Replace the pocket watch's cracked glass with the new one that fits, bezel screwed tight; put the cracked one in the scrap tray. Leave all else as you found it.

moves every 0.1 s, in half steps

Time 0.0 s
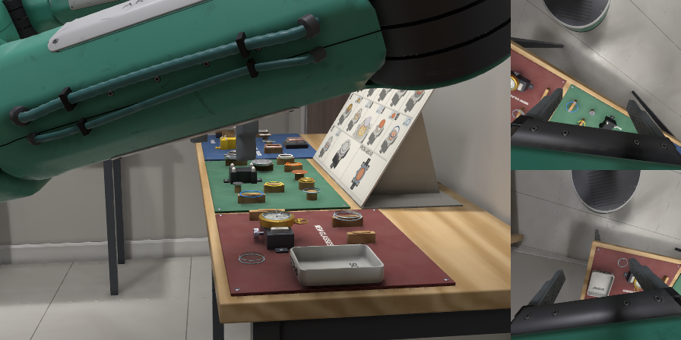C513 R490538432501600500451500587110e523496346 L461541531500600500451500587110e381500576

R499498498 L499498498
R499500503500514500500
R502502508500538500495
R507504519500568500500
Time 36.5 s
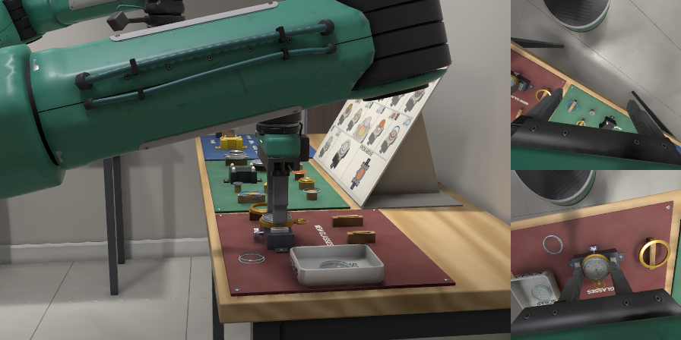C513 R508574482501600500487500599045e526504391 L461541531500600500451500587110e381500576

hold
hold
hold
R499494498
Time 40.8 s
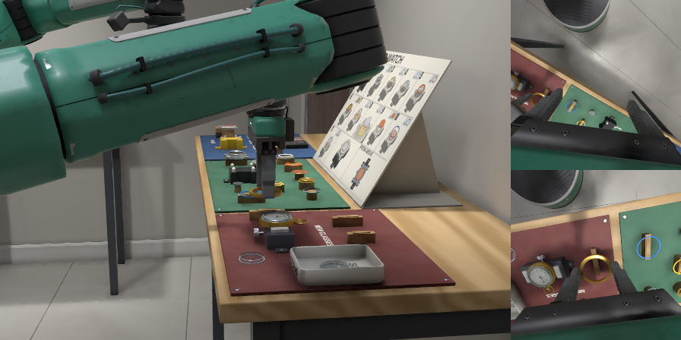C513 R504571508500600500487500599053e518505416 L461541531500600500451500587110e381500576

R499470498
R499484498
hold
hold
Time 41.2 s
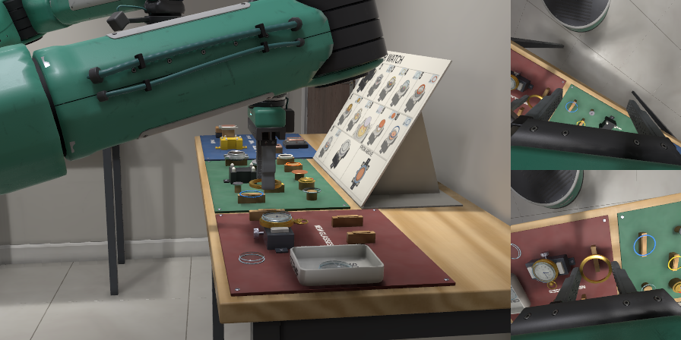C513 R504568508501600500487500599053e517504416 L461541531500600500451500587110e381500576

R502498477500496500500
R506498453500492500500
R511498421500486500500
R513500403500482500500e531492416
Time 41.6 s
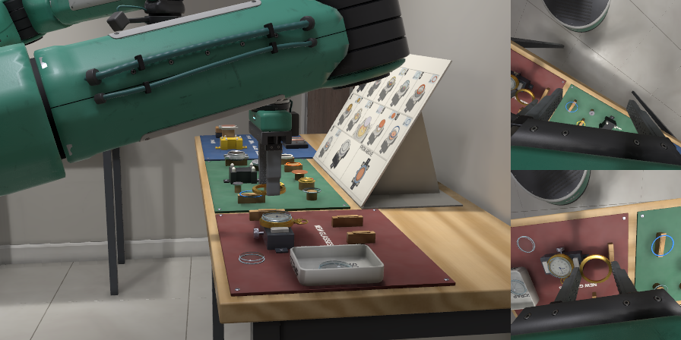C513 R506568497501600500480500598053e521503407 L461541531500600500451500587110e381500576

R513504403500482500500
R510508418498482501500
R505516446498484501500
R503520470498486501500
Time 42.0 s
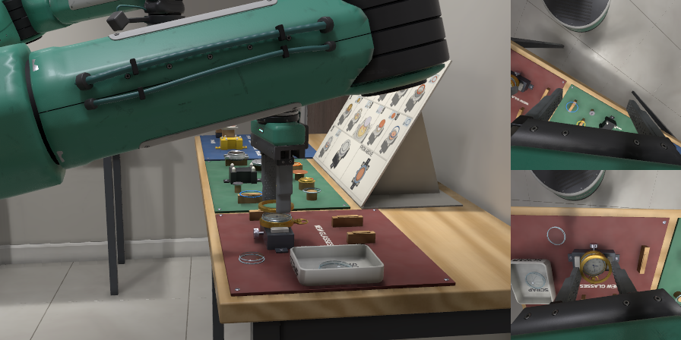C513 R508571482501600500468500595053e526503392 L461541531500600500451500587110e381500576

R501518488500492500500
R500516496500496500500
R499512498
R498508496
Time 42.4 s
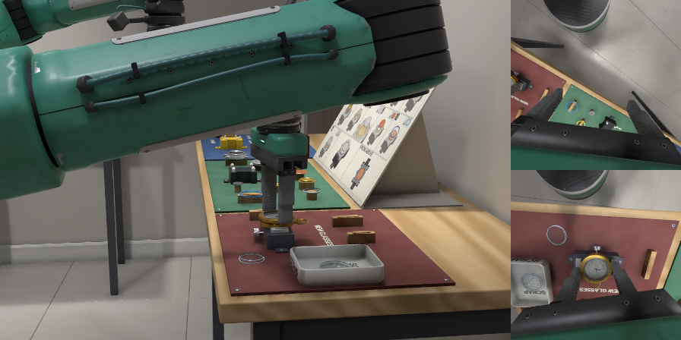C513 R508574482501600500465500594053e526505391 L461541531500600500451500587110e381500576

R498504496
hold
hold
R500504496500526500490
R500504496500556500500
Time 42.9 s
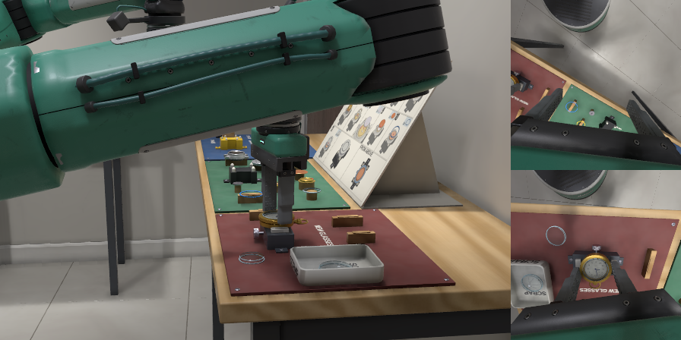C513 R508574482501600500471500596053e526505391 L461541531500600500451500587110e381500576

R500504496500586500500e497490504
R500504496500604500500
R500504496500614500500
R500504496500616500500
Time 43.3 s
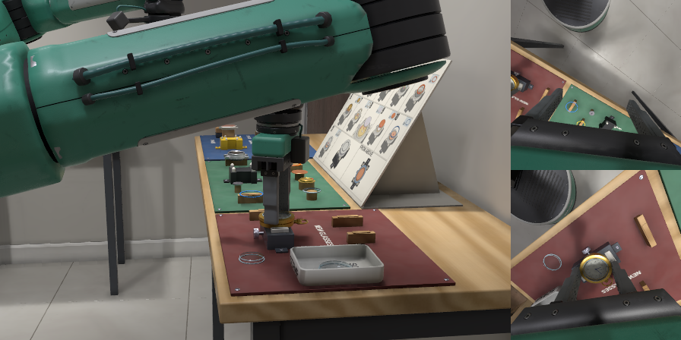C513 R508574482501600500539500592053e526502391 L460541531500600500451500587110e381500576

R500504496500616500500e495486507
R500504496500616500500
R500504496500616500500
R500504496500616500500e493480508
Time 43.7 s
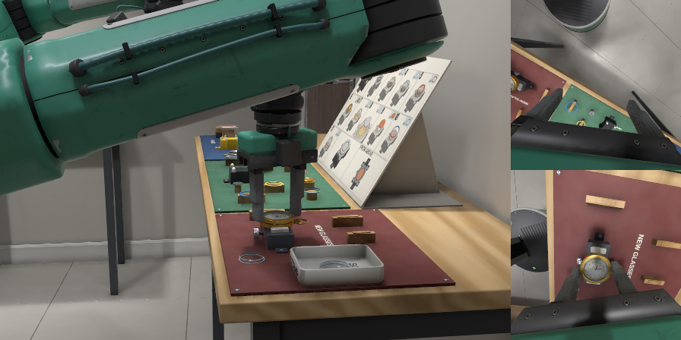C513 R508574482501600500594499533053e525499392 L461541531500600500451500587110e381500576

R500504496500618500500
R500504496498616501500
R500504496498616501500
R500504496500616500500e491480509
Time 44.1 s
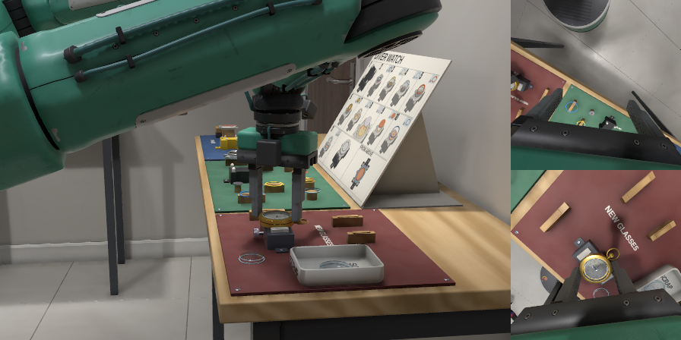C513 R508574482501600500588499453053e523494393 L460541531500600500451500587110e381500576

R502504495500616500500
R502504495500618500500
R502504495500618500500e489478510
R502504495500618500500
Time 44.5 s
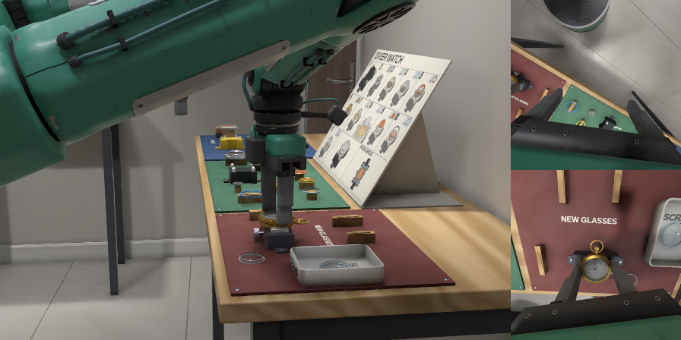C513 R508574482501600500524500403053e521489394 L460541531500600500451500587110e381500576

R502504495500616500500
R502504495500616500500e484472512
R504504494500616500500
R504504494500608500500
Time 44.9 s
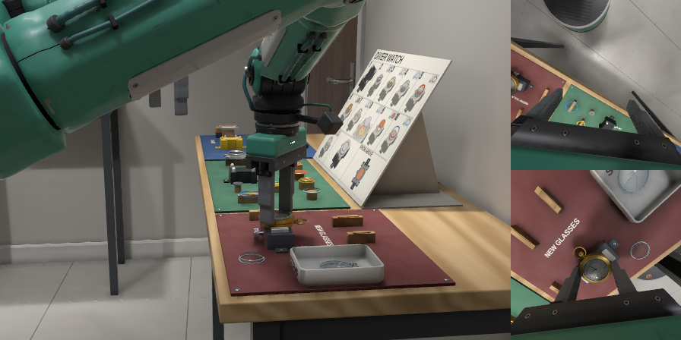C513 R508574482500600500445500417053e517482396 L460541531500600500451500587110e381500576

R504504494499570498500
R504502494499530498500
hold
hold
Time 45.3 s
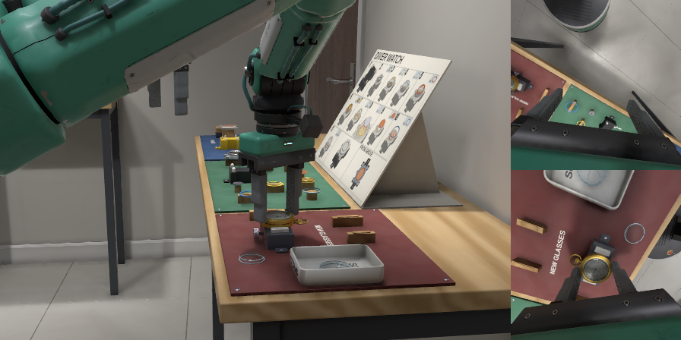C513 R508574482500600500422501438053e516480397 L461541531500600500451500587110e381500576

R500498496500500500500
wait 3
R498498496500500500500
hold
hold
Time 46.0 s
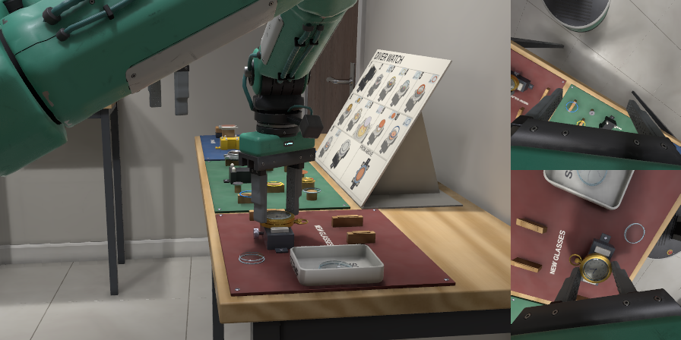C513 R508574482500600501422501438053e516480397 L461541531500600500451500587110e381500576

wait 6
R499498498500500500510
hold
hold
hold
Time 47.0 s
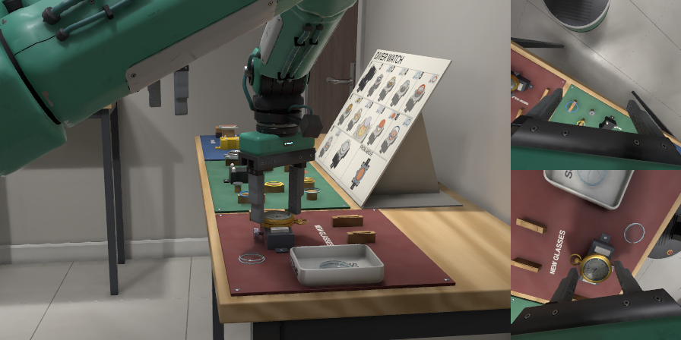C513 R508574482500600500422500438063e516480397 L461541531500600500451500587110e381500576

R500500496499480498500
R502502495499436498500
R502502495500402500500
R502500495500388500500
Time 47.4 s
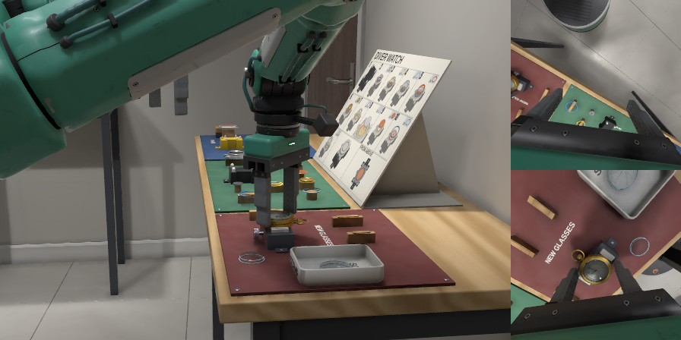C513 R508575482501600500452500412063e518484396 L461541531500600500451500587110e381500576

R500500496500384500500
R499498498500384500500e513528496
R497498499500386500500
R497498499502386499500
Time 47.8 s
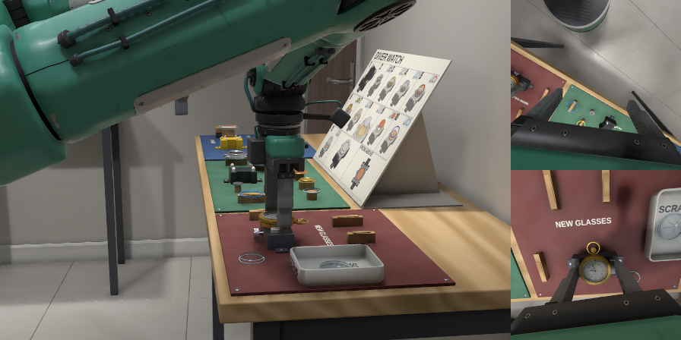C513 R508575482501600499532499405063e521490394 L461541531500600500451500587110e381500576

R498500496502384499500
R500498496500386500500e509524496
R499498498500386500500
R497498499500386500500
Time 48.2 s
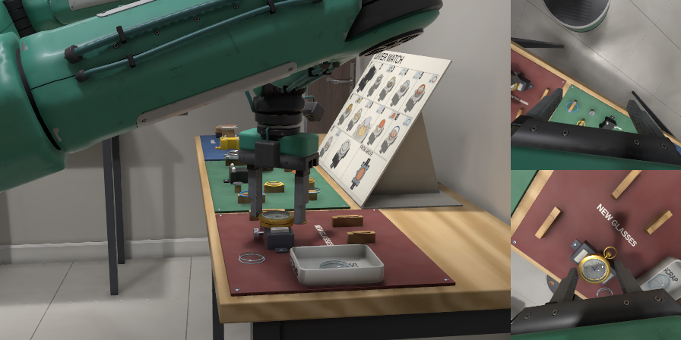C513 R508575482501600500592499460063e523495393 L461541531500600500451500587110e381500576

R499498498500386500500
R499498498500386500500e506520499
R499498498500384500500
R498498496500384500500
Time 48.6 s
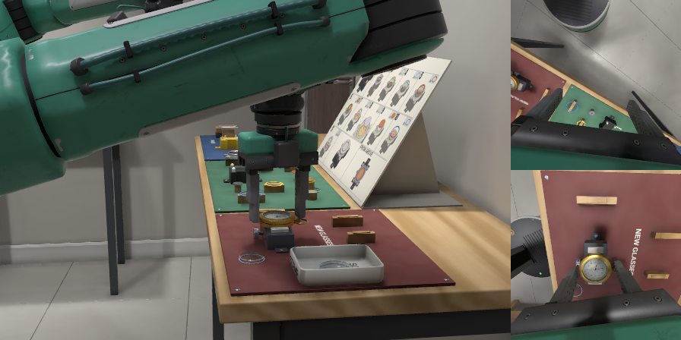C513 R508574482501600500591499542063e525499392 L461541531500600500451500587110e381500576

R498500496500386500500e505520497
R499498498501386502500
R499498498501386502500
R499498498500386500500e504518500
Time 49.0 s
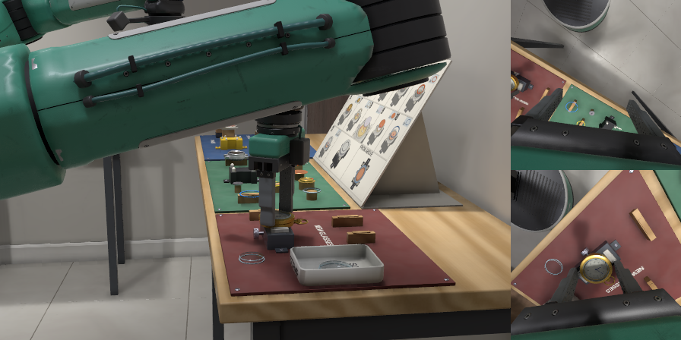C513 R508575482500600500531500595063e526504391 L461541531500600500451500587110e381500576

R499498498502394499500
R499498498500412500500
R498500496500440500500
R499498498500472500500
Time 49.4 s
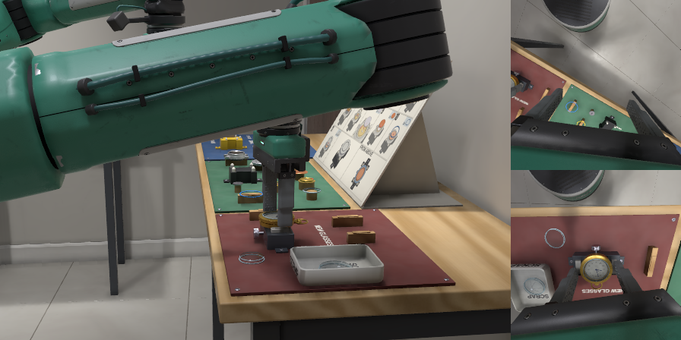C513 R508575482500600500469500595063e527506391 L461541531500600500451500587110e381500576

hold
hold
R498498496500500500460
R498498496500500500460
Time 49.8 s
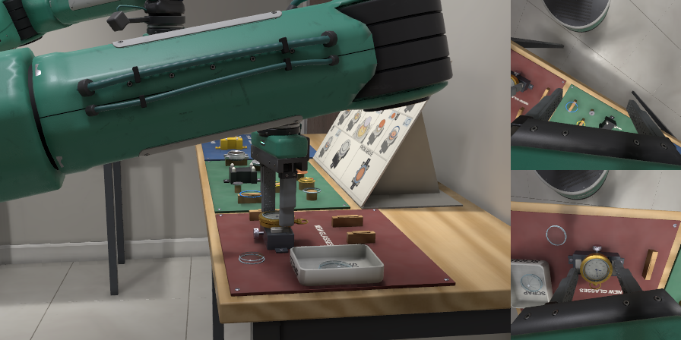C513 R508574482500600500465500594059e527506391 L461541531500600500451500587110e381500576

R499498498500500500460
R500498496500500500490
R500498496500512500490
R500498496499536498490
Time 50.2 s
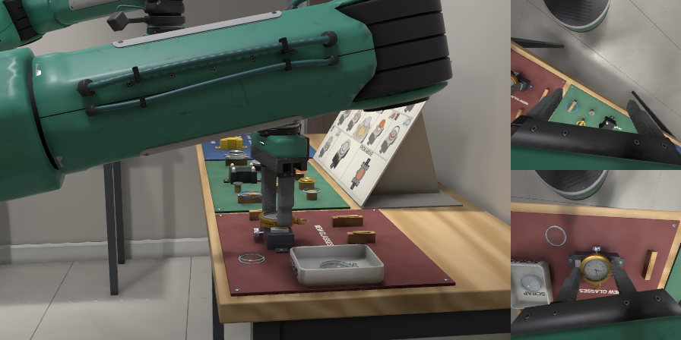C513 R508574482500600500468500595053e527506391 L461541531500600500451500587110e381500576

R500498496499566498500e496484502
R500498496500594500500
R500498496500610500500
R500498496500614500500
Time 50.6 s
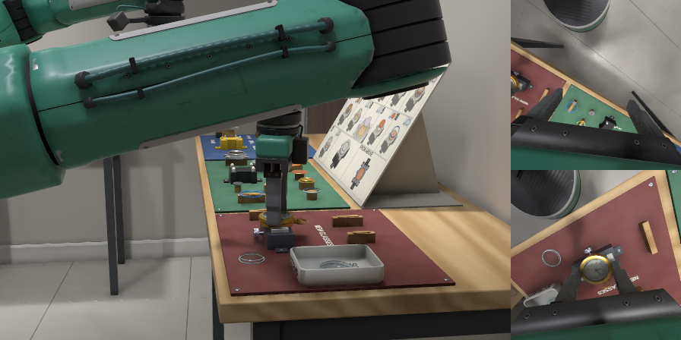C513 R508575482500600500528500596053e526504391 L461541531500600500451500587110e381500576

R500498496500614500500
R500498496500616500500e494480505
R500498496500616500500
R500498496498616501500
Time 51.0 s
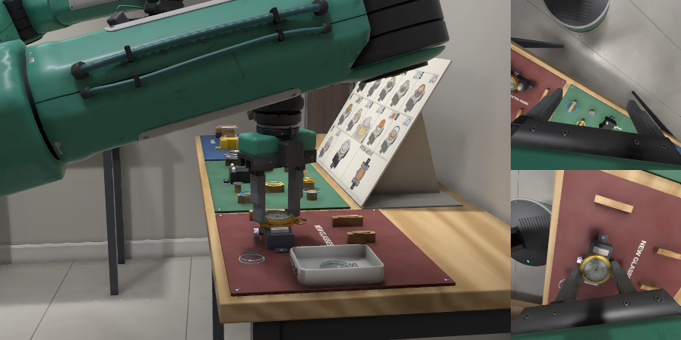C513 R508575482501600501590499545053e525500392 L461541531500600500451500587110e381500576

R500498496498616501500
R500498496498616501500e493480508
R500498496500616500500
R500498496500618500500
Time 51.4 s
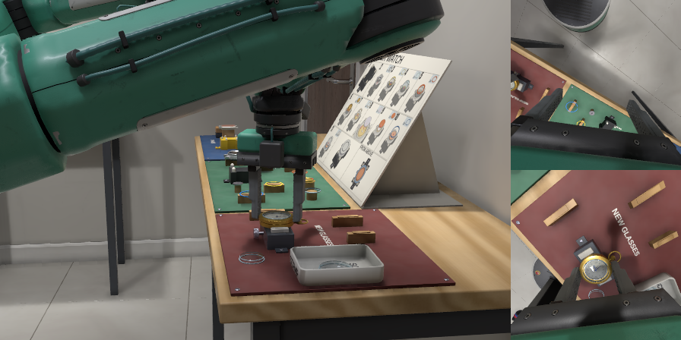C513 R508575482501600500593499464053e523495392 L461541531500600500451500587110e381500576

R500498496500616500500
R500498496498616501500e489476510
R500498496500616500500
R500498496500618500500
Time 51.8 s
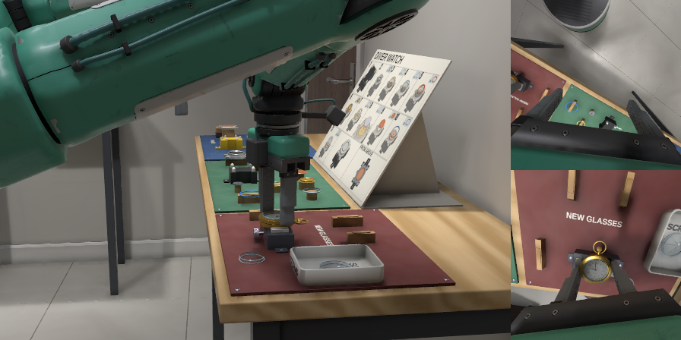C513 R508575482501600500536500407053e521490394 L461541531500600500451500587110e381500576

R502498495500616500500
R502498495500616500500e485472510
R502498495500616500500
R502498495500616500500
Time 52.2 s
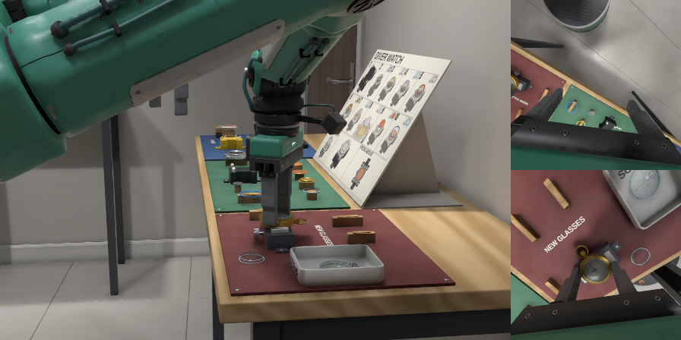C513 R508575482500600500455500411053e518484395 L460541531500600500451500587110e381500576

R502498495500596500500
R502498495500552500500
R502498495499516498500
hold
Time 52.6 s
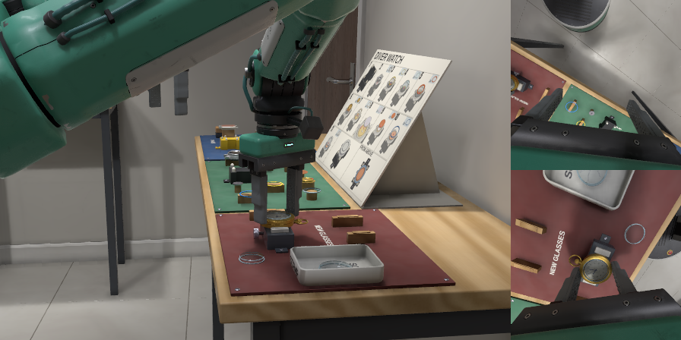C513 R508575482500600500422500438053e516481396 L461541531500600500451500587110e381500576

hold
R498498496500500500500
hold
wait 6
R499498498500500500510
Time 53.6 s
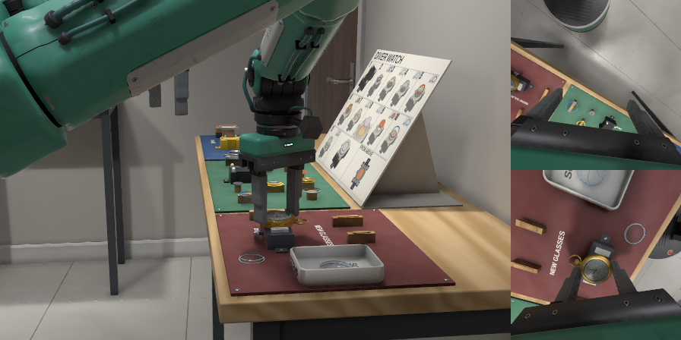C513 R508575482500600500421500438053e516481396 L461541531500600500451500587110e381500576

hold
hold
hold
R498498496500492500500
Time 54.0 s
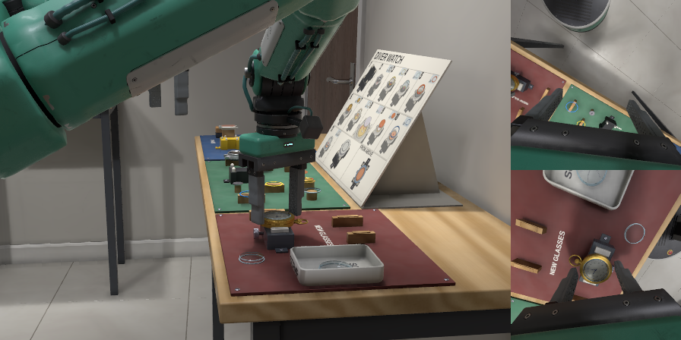C513 R508575482500600500422500438063e516481397 L461541531500600500451500587110e381500576

R500498496500454500500
R502498495500412500500
R502500495500390500500
R500500496502386499500
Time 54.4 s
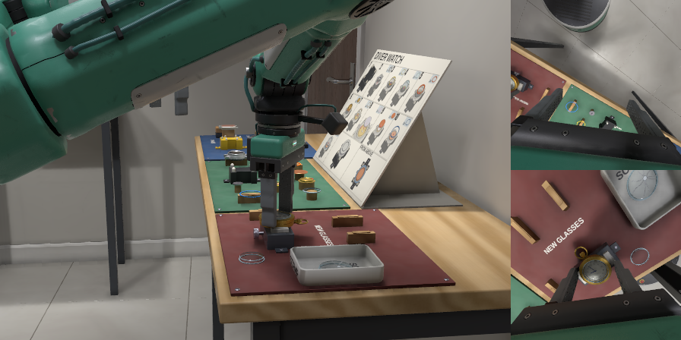C513 R508575482500600500473500404063e519486395 L461541531500600500451500587110e381500576

R499498498502386499500e513528496
R497498499502386499500
R497498499500384500500
R498500496500386500500
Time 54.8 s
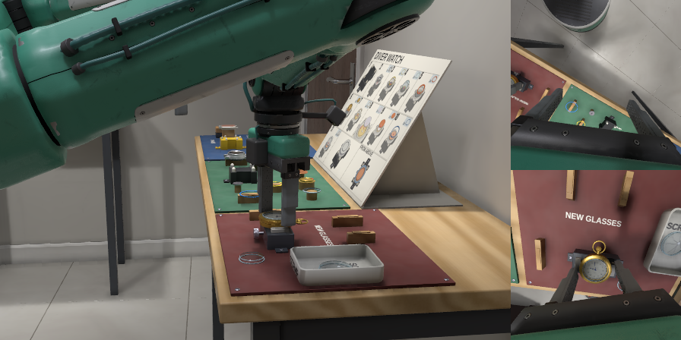C513 R508575482500600500554500416063e522492393 L461541531500600500451500587110e381500576

R501500497500386500500e508524498
R499498498502386499500
R499498498502386499500
R498498496500386500500
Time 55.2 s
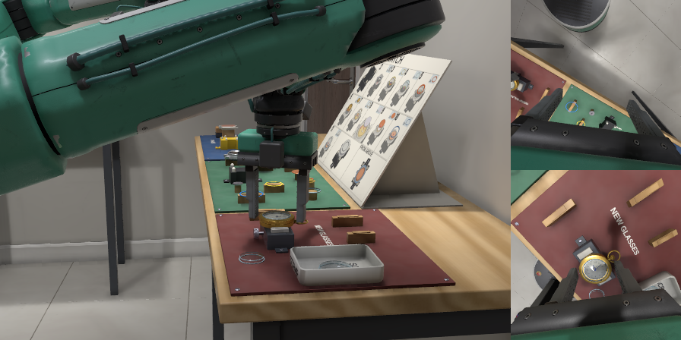C513 R508575482501600500596499472063e524497392 L461541531500600500451500587110e381500576

R498498496500384500500e506522499
R499498498500384500500
R499498498500386500500
R499500498500386500500e506520499
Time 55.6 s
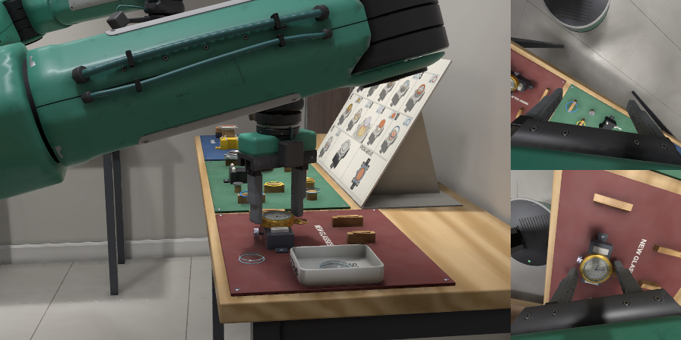C513 R508575482501600499579500561063e525501392 L461541531500600500451500587110e381500576

R499498498502386499500
R498498496500388500500
R498500496500394500500e503516501
R499498498500408500500
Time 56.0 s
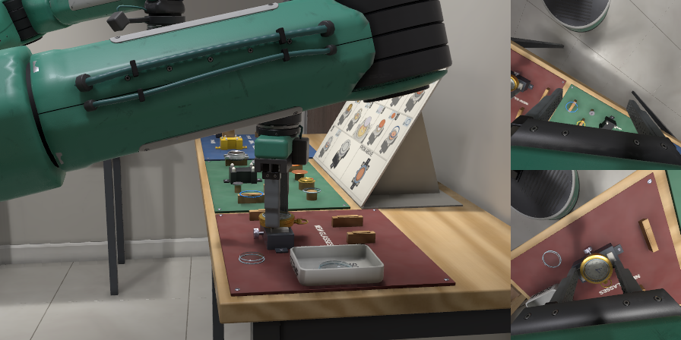C513 R508575482501600500513500599063e526504391 L461541531500600500451500587110e381500576

R499498498500444500500
R499498498500478500500
hold
R499498498500500500460
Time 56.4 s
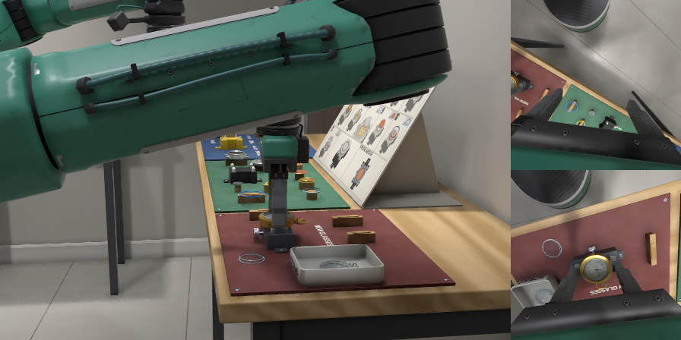C513 R508575482501600500496500600061e526505391 L461541531500600500451500587110e381500576

R499498498500500500460
R498498496500500500460
R498498496500500500490
R498498496500504500490
R498498496500526500490
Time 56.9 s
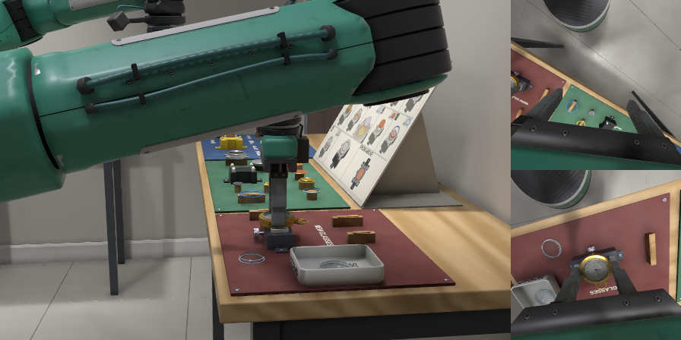C513 R508575482501600500497500600053e526505391 L461541531500600500451500587110e381500576

R498498496500554500500
R498498496500582500500
R498498496500604500500e496484502
R498498496500612500500
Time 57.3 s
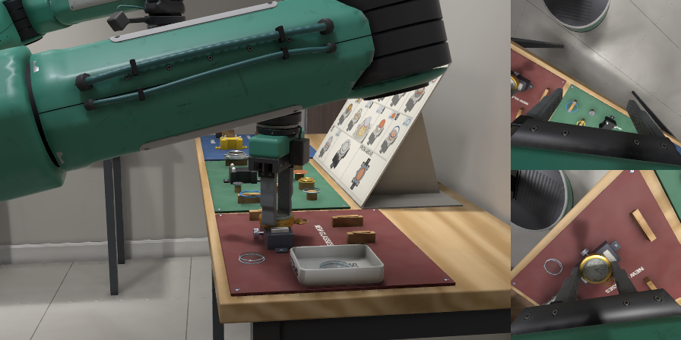C513 R508575482501600500549500587053e526503391 L461541531500600500451500587110e381500576

R500498496500614500500
R500498496500614500500
R500498496500616500500e494482505
R500498496500616500500
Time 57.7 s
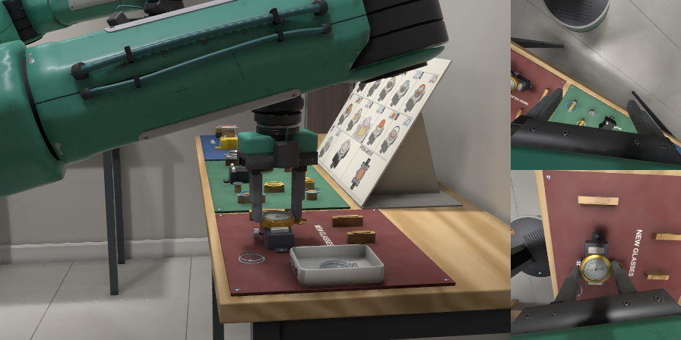C513 R508575482501600500597499523053e525499392 L461541531500600500451500587110e381500576

R500498496500616500500
R500498496500614500500
R501498497500614500500e491478509
R501498497500616500500
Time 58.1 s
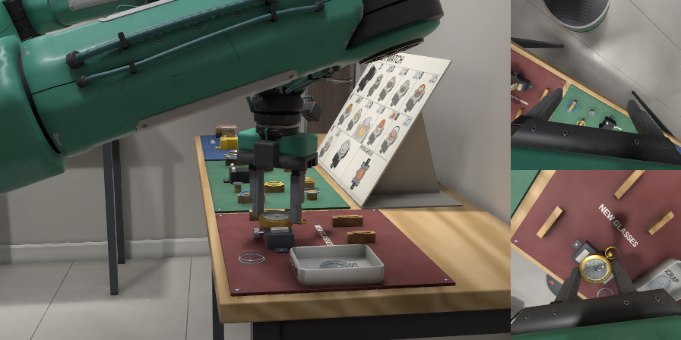C513 R508575482501600500582499443053e523495393 L461541531500600500451500587110e381500576

R501498497500616500500
R502498495500616500500
R502498495500616500500
R502498495500614500500e486472509
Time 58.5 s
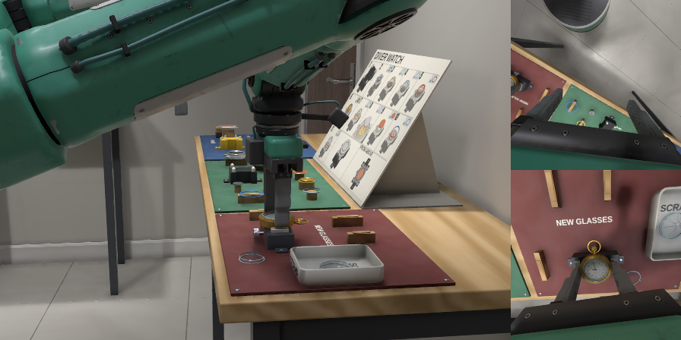C513 R508575482501600500513500401053e521490394 L461541531500600500451500587110e381500576

R502498495500614500500
R502498495500616500500
R502498495499608498500
R502498495499570498500
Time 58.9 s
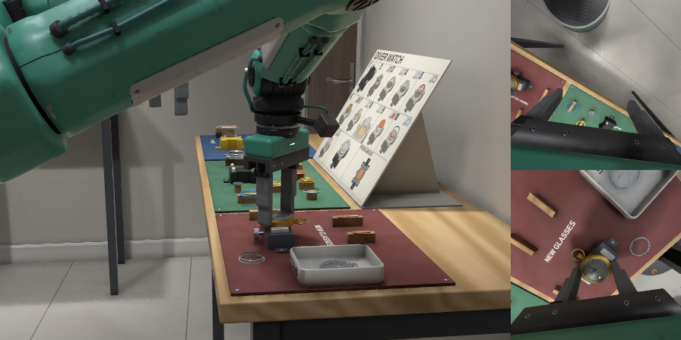C513 R508575482500600500445500417053e518484396 L461541531500600500451500587110e381500576

hold
hold
R498498496500506500500
hold
hold
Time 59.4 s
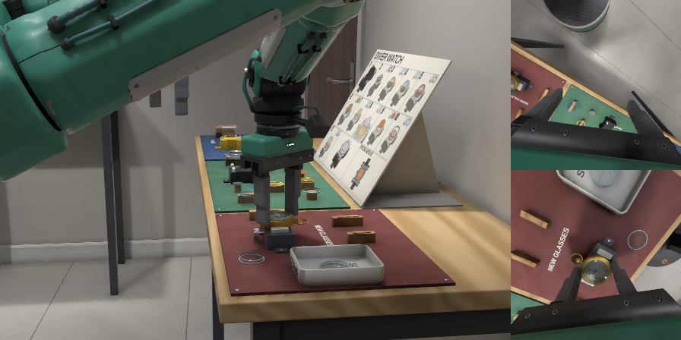C513 R508575482501600500430501429053e517483396 L461541531500600500451500587110e381500576

R498498496500504500512
hold
hold
hold
